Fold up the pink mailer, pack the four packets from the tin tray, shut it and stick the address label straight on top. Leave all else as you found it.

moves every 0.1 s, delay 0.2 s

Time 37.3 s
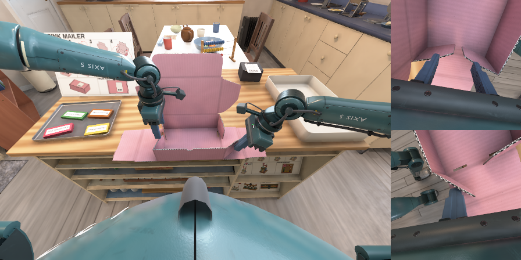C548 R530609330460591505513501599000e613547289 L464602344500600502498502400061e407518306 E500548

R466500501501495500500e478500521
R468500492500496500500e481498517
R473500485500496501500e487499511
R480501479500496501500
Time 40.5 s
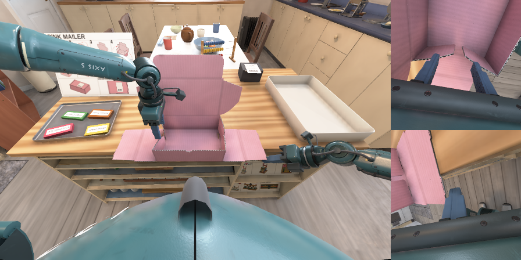C548 R561626327440572535577564499000e629548254 L464602343500600502498502400061e407518306 E500548

R484457502
R478456501
R474459502499499500510
R469466507500499498509
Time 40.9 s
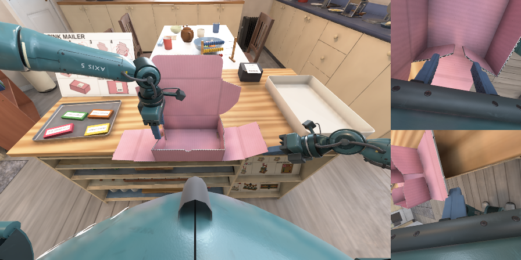C548 R556610327440572535577564499000e630545251 L464602343500600502498502400061e407518306 E500548

R465473513500500496522
R463479521500500493500
R464485528500500491525e479494556
R466490529500500489500e473489558
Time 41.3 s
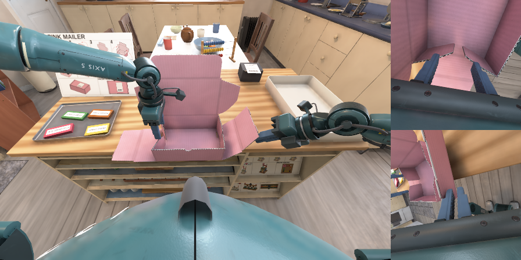C548 R544596330442574534579562500011e628545259 L464602344500600502498502400061e407518306 E500548

R469495525500500487521e470490552
R475500518500501484500e467491546
R482504512501501482519e467489539
R486508506501500482500
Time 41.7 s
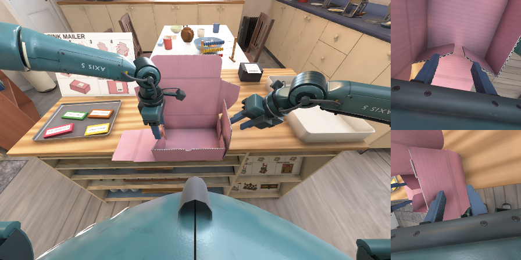C548 R528592342458584534589545500049e614540288 L464602343500600502498502400061e407518306 E500548

R487511503500500483519
R489514501500500482500
R490515501500500483508
R492516500500500486500
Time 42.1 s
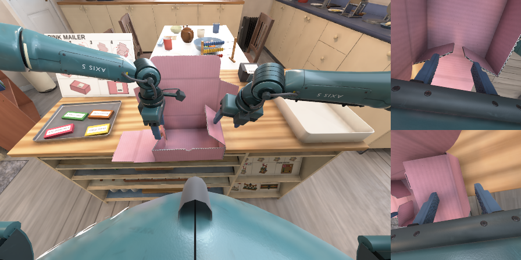C548 R522595344479592534597522499072e603537299 L464603344500600502498502400061e407518307 E500548

R493518500500500490494
R495520500
R497519500499499499485
R500519500e498505501
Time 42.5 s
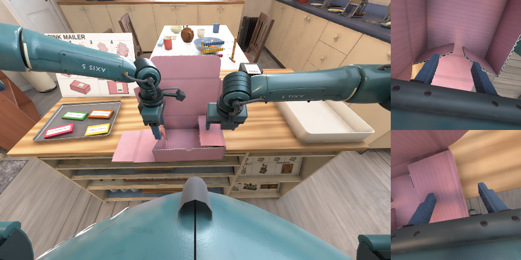C548 R518602344499594535600501499077e590537307 L464603344500600502498502400061e407518306 E500548

R503519499500500499487e498505501
R504517499
R505516499499500500489
R506513500
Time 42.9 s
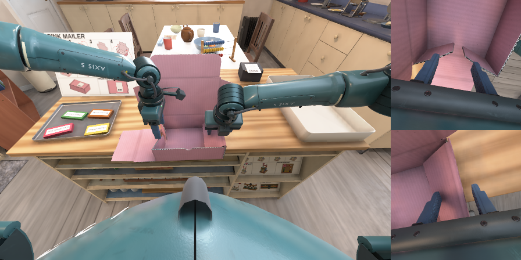C548 R518610344500594535600500499052e589540308 L464602343500600502498502400061e407518306 E500548

R506510501499500499488
R504507501
R504505501500500499478
R505504501
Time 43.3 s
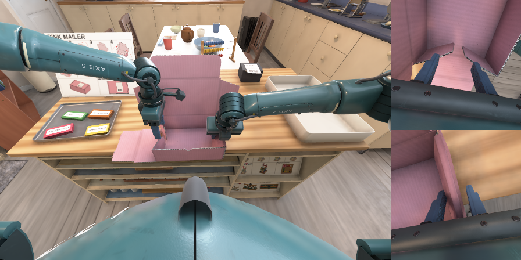C548 R519614344500594534600501500033e590542308 L465603344501600502498502400061e407518306 E500548

R508503501499501498474
R508503501
hold
R505504501
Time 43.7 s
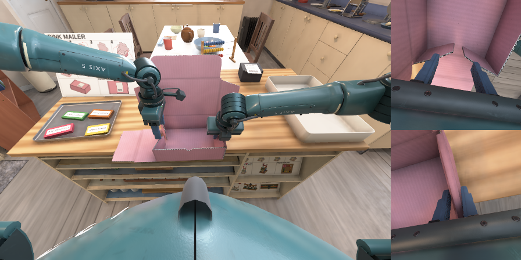C548 R520613344497594535600503500017e591542307 L464603344500600502498502400061e407518307 E500548

hold
hold
L494498498498500500488
L489488497498498500478
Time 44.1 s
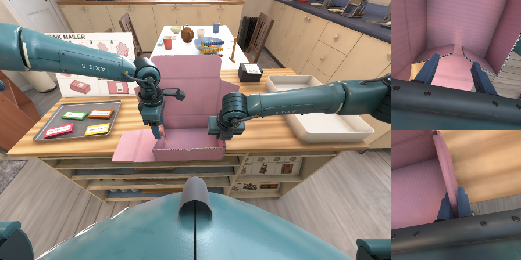C548 R520613344498594535600501501009e591542307 L464603344500600502498502400061e407518307 E500548

L481488495496489496500
R502504500499501499500 L473496493493478491478
R500502497499500499500 L465506491492470488500
R499501495499499499500 L462512489491466486488
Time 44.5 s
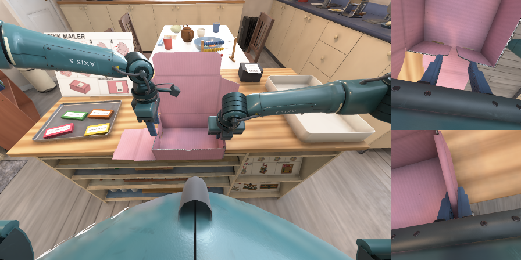C548 R520613344499594535600501500009e591542307 L458599341505600497510496401040e397518301 E500548

R499500495 L462513488490465485500e454528463
L461513488490464485493
R500500500499499499500 L460514488490464486500
L461514488490465486493
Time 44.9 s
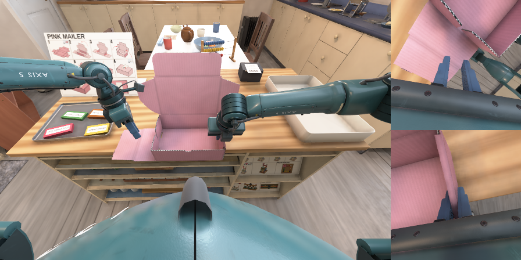C548 R520613342499594535600501501009e591541307 L441603336531595492555475420019e377529284 E500548

L461514487489465486500
L461514488490465486492
L464516489490464486500
L471521491491467487500
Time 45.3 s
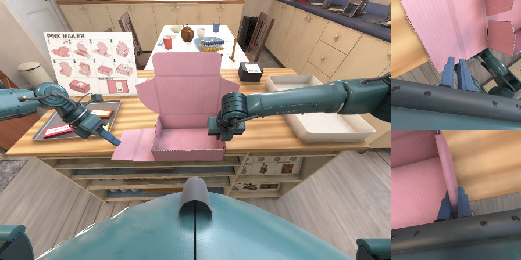C548 R520613342499594534600500501009e591541307 L423609331554584501579450465004e365538264 E500548

L486534494494480492500
R500501500 L499543497498494497500
L503530499
hold
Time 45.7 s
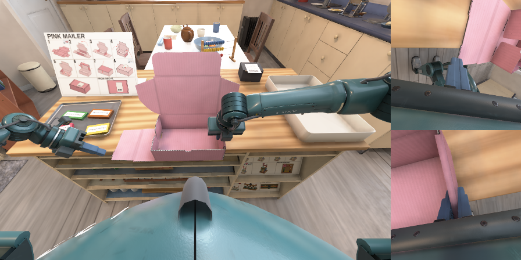C548 R520613342499594534600500501009e591541307 L413621327564576515576435502000e364543258 E500548

hold
hold
hold
hold
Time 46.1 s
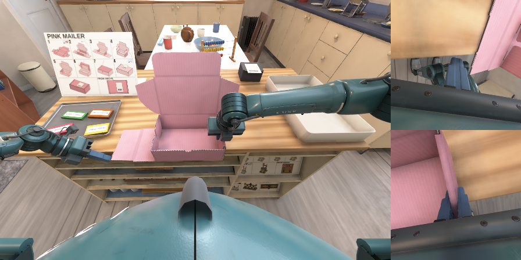C548 R520613342499594534600500501009e591541307 L414626327564576515576436501000e364544259 E500548

hold
L500500499
hold
L500500500
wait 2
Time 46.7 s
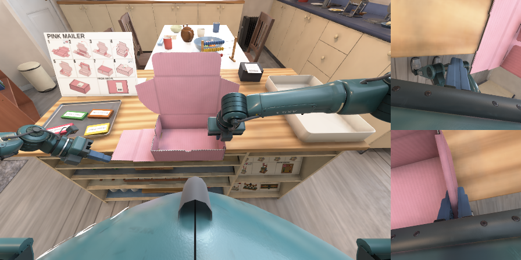C548 R520613342499594535600500501009e591541307 L414626327564576515577436501000e364544259 E500548

L513502502
L524501503500501500500
L519490502502500500500
L509476501503498500500
L509463500503497500500
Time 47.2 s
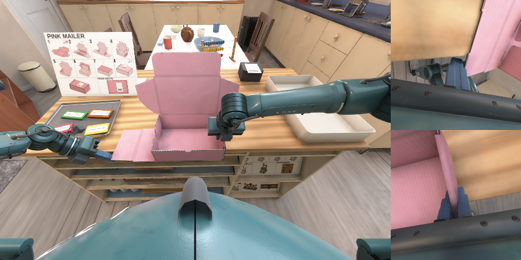C548 R520613342499594535600500502009e591541306 L420625328563576515577436500000e364543260 E500548

L514457500503497501500
L520456500504497500500
L525459501504498500510
L530465507503498502509
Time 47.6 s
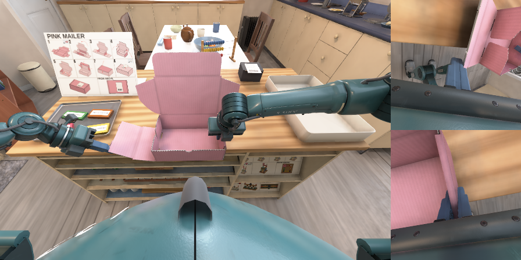C548 R520613342499594535600500502009e591541307 L426607328562575523577436501000e362542252 E500548

L533473514503497505520
L535479522504497507500
L535483527504497508524
L533490528504497511500
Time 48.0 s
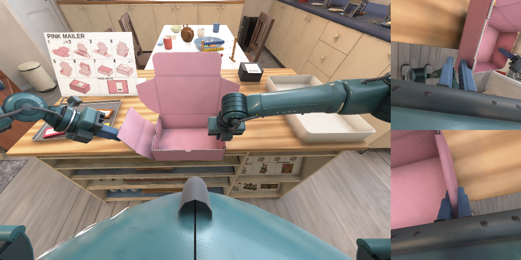C548 R520613342499594534600500501009e591541307 L440594333557577529581441500021e364538260 E500548

L530495526504497513520
L524499519503498515500
L518503512501499517519
L513508506501500518500
